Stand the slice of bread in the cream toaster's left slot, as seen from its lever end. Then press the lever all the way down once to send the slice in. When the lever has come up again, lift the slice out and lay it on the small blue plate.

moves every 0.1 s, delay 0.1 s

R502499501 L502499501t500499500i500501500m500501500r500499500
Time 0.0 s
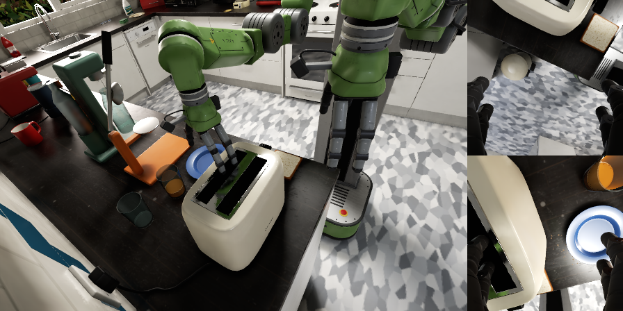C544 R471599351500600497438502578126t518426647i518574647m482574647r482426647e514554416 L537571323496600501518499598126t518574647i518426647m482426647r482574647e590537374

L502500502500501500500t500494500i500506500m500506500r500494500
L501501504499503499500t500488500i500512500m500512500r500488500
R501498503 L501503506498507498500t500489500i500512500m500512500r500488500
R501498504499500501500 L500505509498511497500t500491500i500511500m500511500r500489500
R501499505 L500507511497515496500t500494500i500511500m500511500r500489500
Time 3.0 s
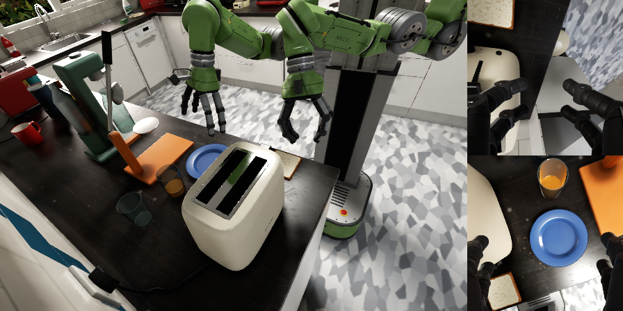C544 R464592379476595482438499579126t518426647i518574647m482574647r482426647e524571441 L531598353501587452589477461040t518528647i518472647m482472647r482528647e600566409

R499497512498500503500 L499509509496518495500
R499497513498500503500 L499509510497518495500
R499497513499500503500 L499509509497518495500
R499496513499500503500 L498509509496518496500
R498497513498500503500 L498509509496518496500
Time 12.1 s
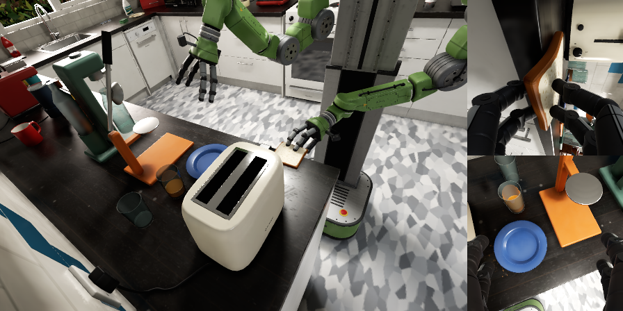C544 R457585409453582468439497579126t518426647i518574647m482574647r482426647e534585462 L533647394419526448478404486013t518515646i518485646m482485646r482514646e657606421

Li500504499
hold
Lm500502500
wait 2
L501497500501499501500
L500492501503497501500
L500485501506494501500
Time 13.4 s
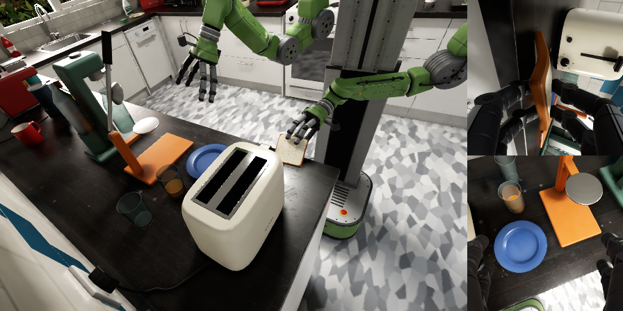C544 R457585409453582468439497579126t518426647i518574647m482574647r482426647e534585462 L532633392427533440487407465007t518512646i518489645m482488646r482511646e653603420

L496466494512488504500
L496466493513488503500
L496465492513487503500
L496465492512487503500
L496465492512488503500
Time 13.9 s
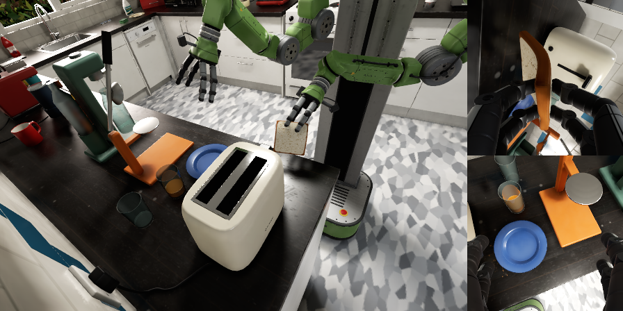C544 R457585409453582468439497579126t518426647i518574647m482574647r482426647e534585462 L530615388440544433504418442007t518512645i518489645m482488646r482511646e642599422

L496465491512488503500
Re500501500 L495466489512487503500e470484502
L493467486512487504500
L491467484512488504500i500501500e463489499
L491468482513488503500e459490497
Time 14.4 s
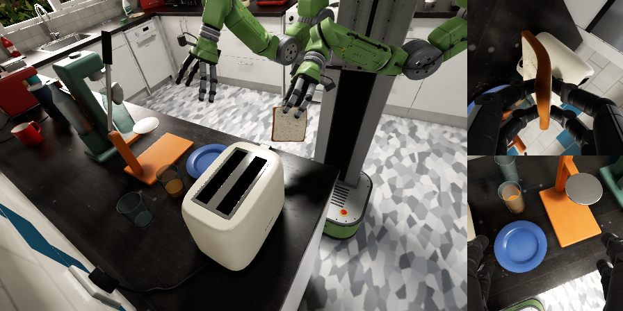C544 R457585409453582468439497579126t518426647i518574647m482574647r482426647e533586462 L527597382452556432525435428007t518512645i518489645m482488646r482510646e625592422

L490468482513488503500m500502500e457486495
L490468482512488503500
L491468481512488503500i500501500
L490469480512487504500t500499500e462475487
L488474478512487504500e461477484
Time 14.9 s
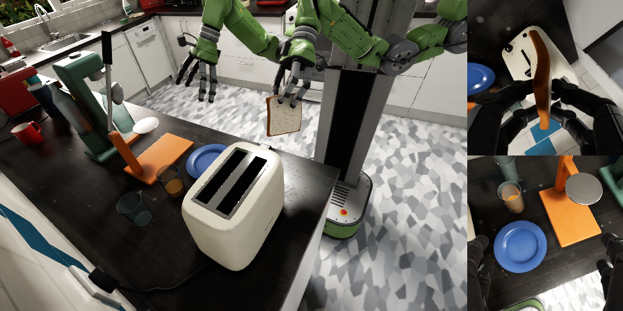C544 R457585409453582468439497579126t518426647i518574647m482574647r482426647e533586462 L521580371464569438546455423007t518512645i518489645m482489646r482510646e603581417

L486479474513488504500e465474481
L483485469513488504500t500499500i500502499r500498499
L480491466512488504500
L479496463512488504500i500502500
L478498462512488504500t500499500m500502499
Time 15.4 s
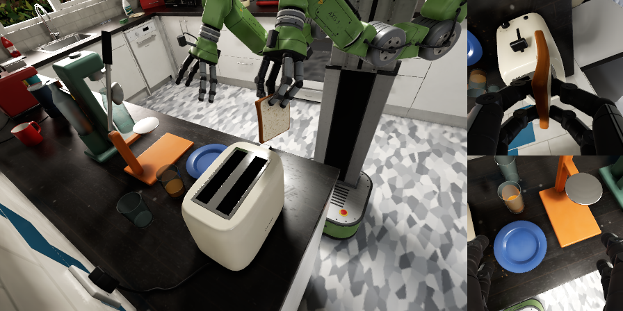C544 R457585409453582468439497579126t518426647i518574647m482574647r482426647e534585462 L510573353473582450568479430005t518511646i518490645m482489646r482510645e585567404

L478498461512489504500r500498500
L478498462511489504500
L479500465510491504500t500498499
L481500468508493504500
L484500474505495503500t500499500i500501500m500501500
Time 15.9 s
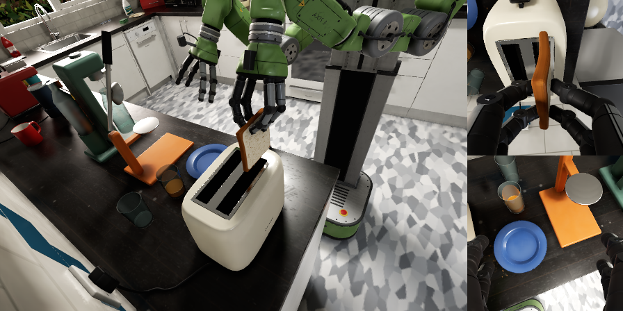C544 R456585409453582468439497579126t518426647i518574647m482574647r482426647e534585462 L498573332478590463581497442004t518510646i518490646m482490645r482510646e573552388

L488501480502497503500r500499500
L492501487501498502500
L496501492i500501500m500501500
L498500497
Li500500499
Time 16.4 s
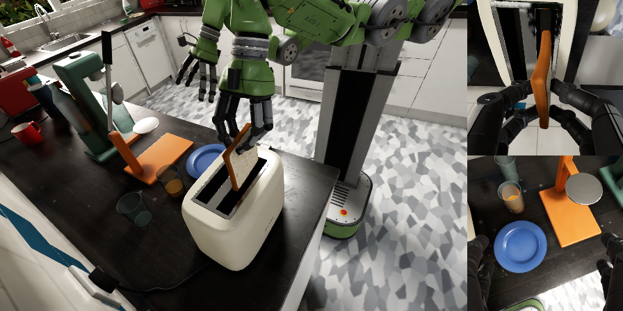C544 R457585409453582468439497579126t518426647i518574647m482574647r482426647e534585462 L493573325478591465584500445005t518511646i518490646m482489646r482510646e570545383

Li500500499
hold
Lm500500501r500499500
Li500500501
hold
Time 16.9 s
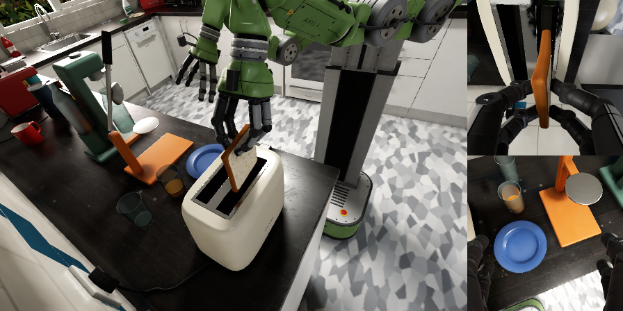C544 R457585409453582468439497579126t518426647i518574647m482574647r482426647e534585462 L493573325477591465584500445005t518511646i518489646m482489647r482510647e569546383

Lm500501499
hold
hold
hold
hold
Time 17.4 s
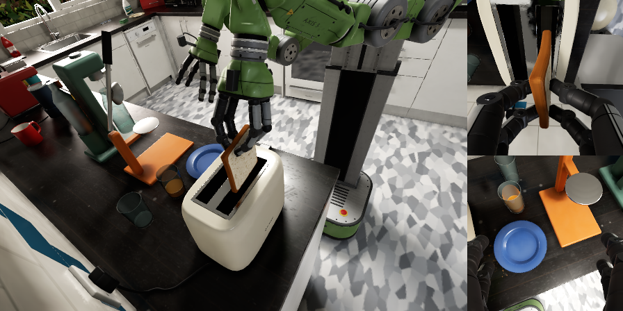C544 R457585409453582468439497579126t518426647i518574647m482574647r482426647e534585462 L493573325477591465584500445006t518510646i518489647m482489646r482510647e569546383

hold
hold
hold
L502501501
L502503501
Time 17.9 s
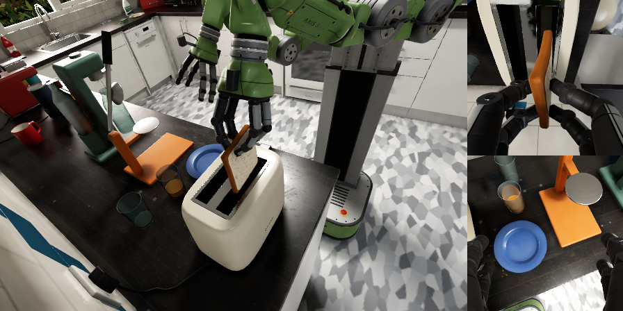C544 R457585409453582468439497579126t518426647i518574647m482574647r482426647e534585462 L493573325477591465584500445006t518510646i518488647m482489646r482510647e570546383

L502507501
L502509501
L502511501
L502513500
L503517500
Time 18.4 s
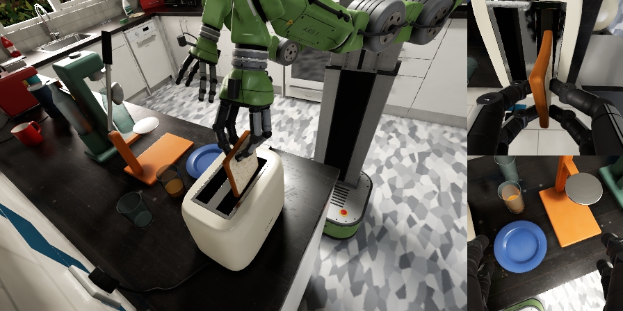C544 R457585409453582468439497579126t518426647i518574647m482574647r482426647e534585462 L493579326477591465583500445006t518510646i518488647m482489646r482510647e570550383

L503519500
L503522500
L503522500
L502519500
L502516501
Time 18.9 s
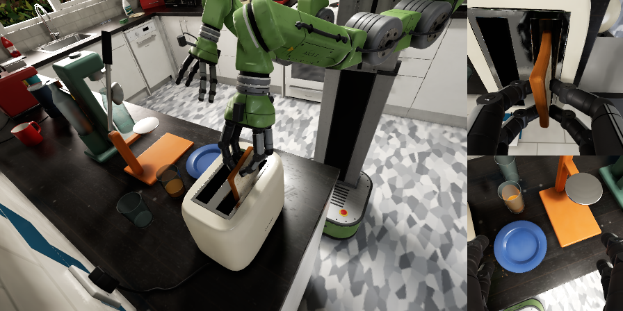C544 R457585409453582468439497579126t518426647i518574647m482574647r482426647e534585462 L493590325477591465584500445006t518510646i518488647m482489646r482510647e571558384

L502510501
L502505501
hold
hold
L502499500
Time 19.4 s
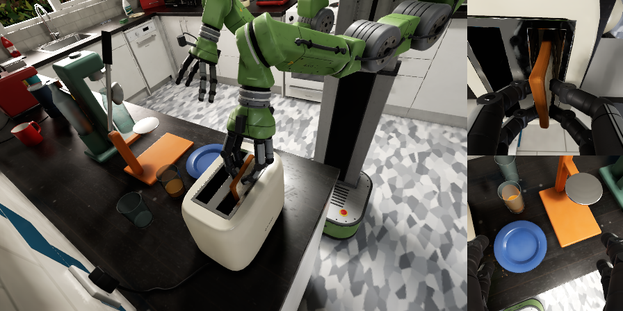C544 R457585409453582468439497579126t518426647i518574647m482574647r482426647e534585462 L493595325477591465584500445006t518510646i518488647m482489646r482510647e572560384

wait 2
Lt500503501i500498500m500497501r500502500
Lt500508501i500493500m500492501r500508500
Lt500512500i500489500m500489500r500512500
Lt500510500
Lm500494500
hold
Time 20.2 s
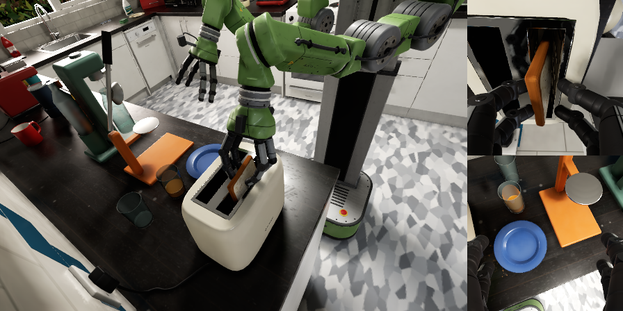C544 R457585409453582468439497579126t518426647i518574647m482574647r482426647e534585462 L493595325477591465584500445028t518523647i518478647m482478646r482522647e572560384

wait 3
L502498501i500499500
L503495501
L503491502
L504486505
L506483510499500501500
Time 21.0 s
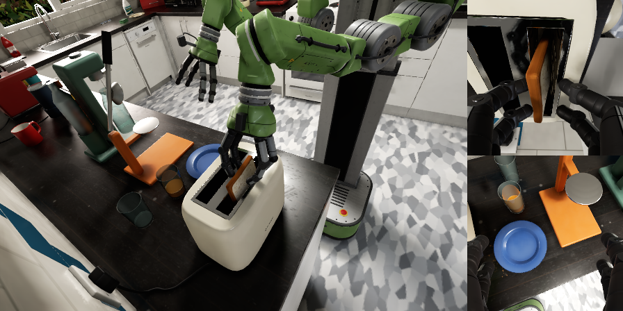C544 R457585409453582468439497579126t518426647i518574647m482574647r482426647e534585462 L493592326477591465584500445030t518523647i518477647m482477647r482523647e572559385

L510485518498500502500
L513488527497500502500
L516494537496500503500
L519500545495500503500
L521504547494500503500
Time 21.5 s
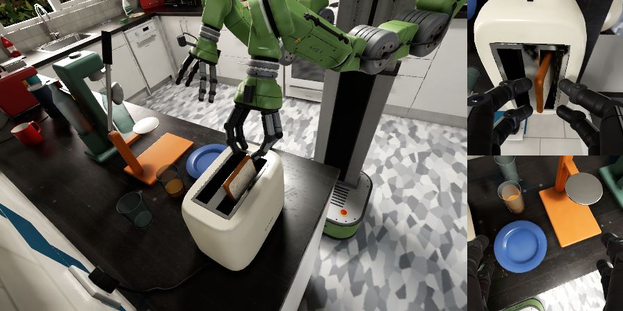C544 R457585409453582468439497579126t518426647i518574647m482574647r482426647e534585462 L499586340473587460583501445030t518523647i518477647m482477647r482523647e579571396

L520505545494499503500
L518508537496499503500
L516509529497500502500
L513508519497500501500
L508506511
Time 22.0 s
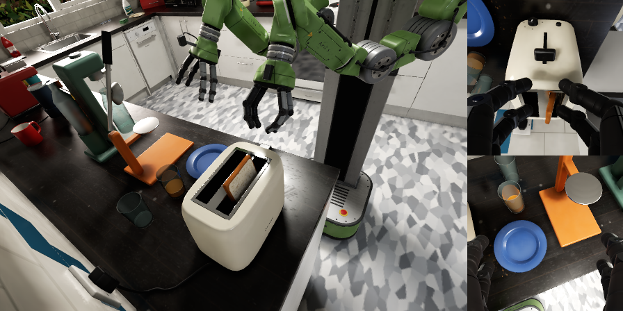C544 R457585410453582468439497579126t518426647i518574647m482574647r482426647e534585462 L508590361468581451583500445030t518523647i518477647m482477647r482523647e589584408

L504502505
L502500502
hold
hold
L502502500t500497500i500503500m500503500r500497500
L502506500t500495500i500505500m500505500r500495500
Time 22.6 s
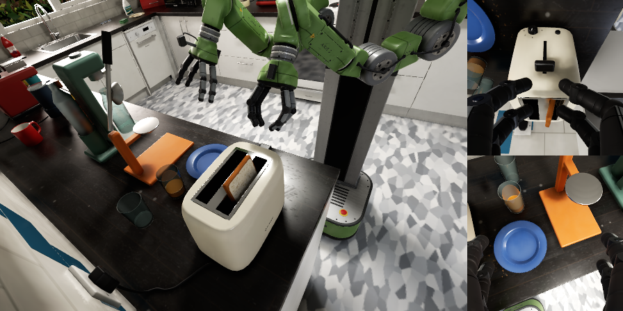C544 R457585409453582468439497579126t518426647i518574647m482574647r482426647e534585462 L509591362468581451583500445029t518523647i518477647m482477647r482522647e590585409

L502511501t500495500i500505500m500506500r500495500
L501515501t500495500i500505500m500506500r500495500
L501518500t500495500i500505500m500506500r500495500
L501518500t500495500i500505500m500506500r500495500
L502518500t500495500i500506500m500506500r500494500
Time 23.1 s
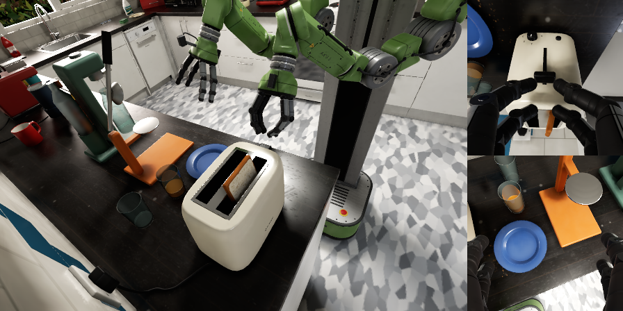C544 R457585409453582468439497579126t518426647i518574647m482574647r482426647e534585462 L509599362468581451584500445015t518515647i518484647m482485647r482515647e592590410

L502518500t500495500i500506500m500506500r500494500
L502520500t500495500i500506500m500506500r500494500
L502522501t500495500i500506500m500506500r500494500
L501523501t500495500i500506500r500494500
L502525500t500496498i500507497m500507497r500493497
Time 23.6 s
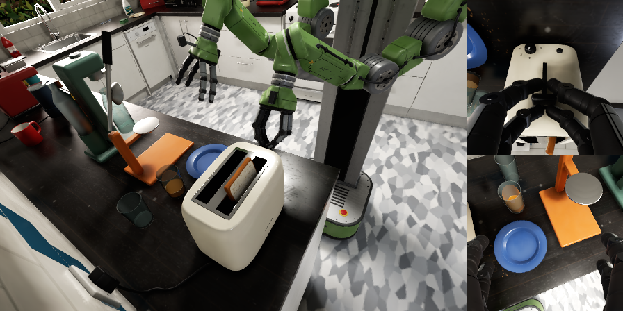C544 R457585410453582468439497579126t518426647i518574647m482574647r482426647e534585462 L509610362468581451584500445000t518507647i518492647m482493647r482508647e596595411

L502526500t500485492i500522488m500522488r500478488
L501527500t500481490i500527484m500528484r500472484
L502527501t500488495i500517492m500518492r500483492
L502526501t500497499i500505498m500507498r500494498
L502521500t500499499i500504498m500504498r500496498
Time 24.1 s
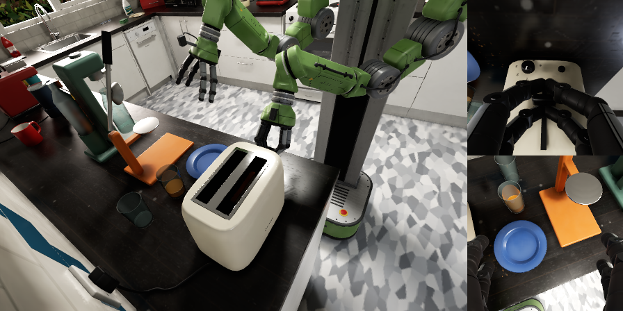C544 R457585410453582468439497579126t518426647i518574647m482574647r482426647e534585462 L509625362468581451584500445000t518505646i518494647m482495647r482506647e599601412

L501511500i500504498
Li500504498r500496498
Lm500504498
hold
L503508501
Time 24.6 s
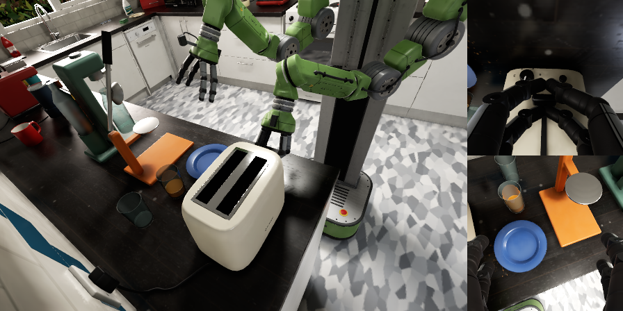C544 R457585410453582468439497579126t518426647i518574647m482574647r482426647e533585462 L509626362467580450584500445000t518507646i518494646m482495646r482507646e599601412

Lt500498499i500503499m500503499r500497499
L503504501t500507500i500494500m500494501r500506501
L504499502t500522501i500478501m500477502r500523502
L507489505t500527500i500468500m500466501r500533501
L511478507t500525500i500472500m500467501r500533501
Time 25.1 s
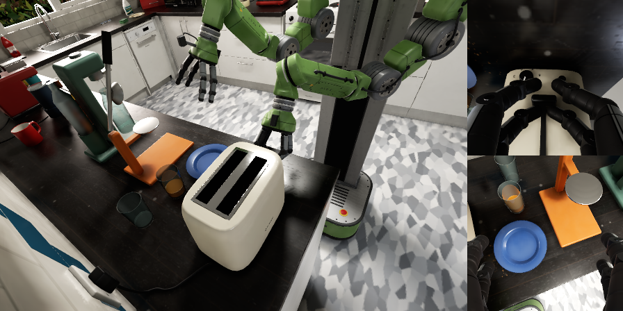C544 R456585409453582468439497579126t518426647i518574647m482574647r482426647e534585462 L510624363468581451583500445032t518525647i518477647m482478647r482523647e600601412

L517468509i500484499m500480499r500519499
L523464510m500493499r500506499
L528464505500501500500m500499500
L531467497m500502500r500498500
L533472484500501499500t500499500
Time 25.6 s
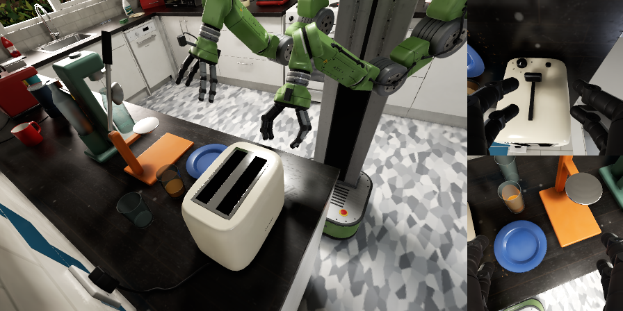C544 R457585410453582467439497579126t518426647i518574647m482574647r482426647e534585462 L522606366467581451583500444062t518539647i518461646m482460647r482540646e605598413

L534476473501502499500
L535478466501503499500i500501500m500501500
L535479464500503500500m500501500r500499500
L535480463500503500500
L535480464500503499500m500501500
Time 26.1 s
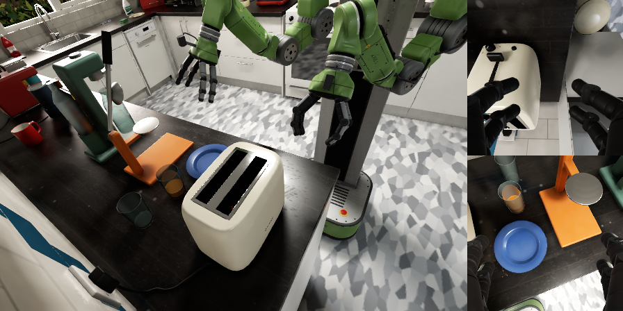C544 R457585409453582468439497579126t518426647i518574647m482574647r482426647e534585462 L543594346464582455579501439061t518538647i518462646m482461647r482539646e612595406

L534480464500503499500
L533481464500503499500
L531482467500503500500
L527485472500502500500
L520489480
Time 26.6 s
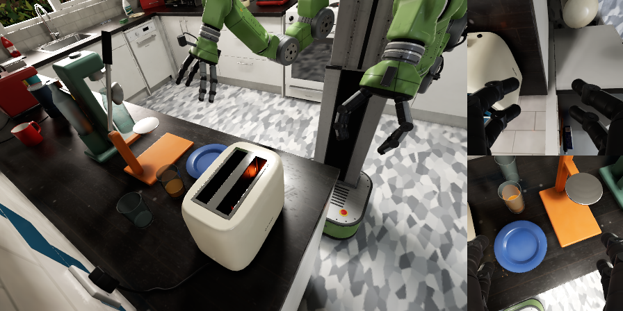C544 R457585409453582468439497579126t518426647i518574647m482574647r482426647e534585462 L558585330462582457575501434061t518538647i518462646m482462647r482539646e616590397

L512493489499501499500
L506496495
L502498499500500500500
hold
L501500501
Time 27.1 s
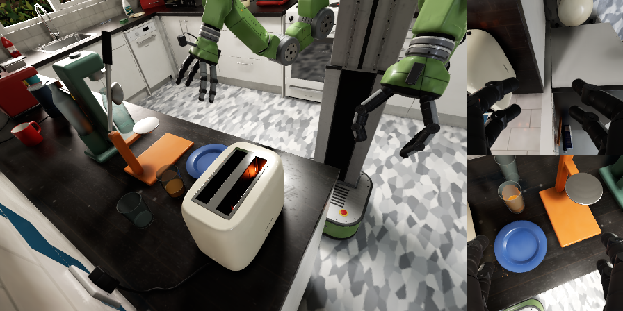C544 R457585409453582468439497579126t518426647i518574647m482574647r482426647e534585462 L561583326462582458575500434060t518538647i518462646m482462647r482539646e616588394

hold
hold
R503499498t500506500i500495500m500495500r500506500
R505498495500499500500t500511500i500489500m500489500r500511500
R508496490500498500500t500512500i500489500m500489500r500512500
R511495486500498500500t500509500i500489500m500489500r500511500
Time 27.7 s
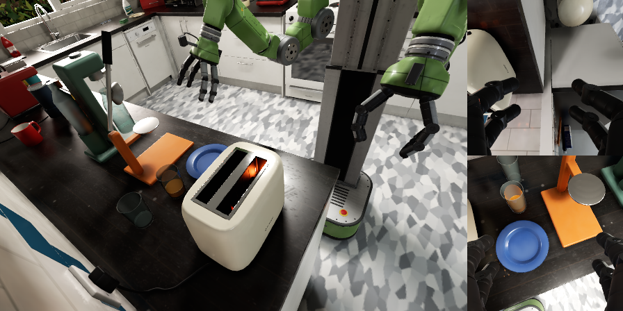C544 R458584407453582467438496579111t518436647i518564647m482564647r482436647e534585461 L561583326462582458575500434060t518538647i518462646m482462647r482539646e617588395

R514494483499497500500t500507500i500489500m500489500r500511500
R516494480499497500500t500505500i500489500m500489500r500511500
R516494479499497500500t500505500i500489500m500489500r500511500
R516494480499497500500t500506500i500489500m500489500r500511500
R517495480499497500500t500507500i500489500m500489500r500511500
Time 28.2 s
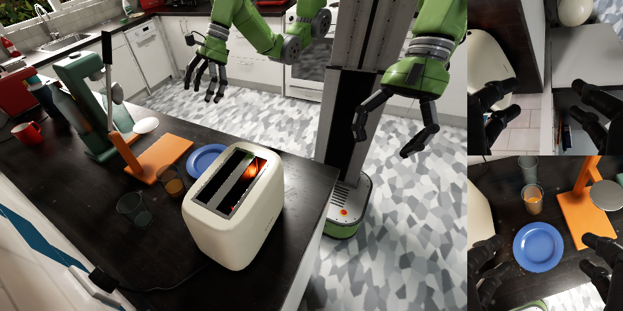C544 R467581395455582463434497575083t518447647i518546647m482546647r482454647e535583457 L561583326462582458575500434060t518538647i518462646m482462647r482539646e617588395

R517495480499496500500t500508500i500489500m500489500r500511500
R516495481500496500500t500509500i500489500m500489500r500512500
R516495481500497500500t500509500i500490500m500490500r500510500
R517495480499497500500t500509500i500495500m500495500r500505500
R516496480499497500500t500510500i500496500m500496500r500504500
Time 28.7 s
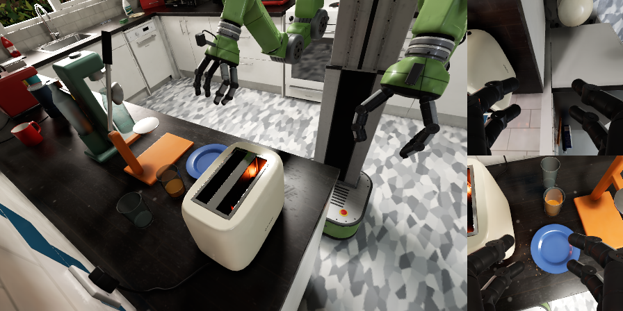C544 R475579384457581461430498571058t518459647i518533647m482533647r482467647e537582453 L561583326462582458575500434060t518538647i518462646m482462647r482539646e617588395

R516496481499497500500t500503500i500494499m500494499r500506499
R517497481499496500500t500513497i500477494m500477494r500522494
R517497480499496500500t500504500i500499500m500499500r500500499
R516497480499497500500t500510498i500492498m500492498r500507498
R516497481499497500500t500498501i500511502m500511502r500489503
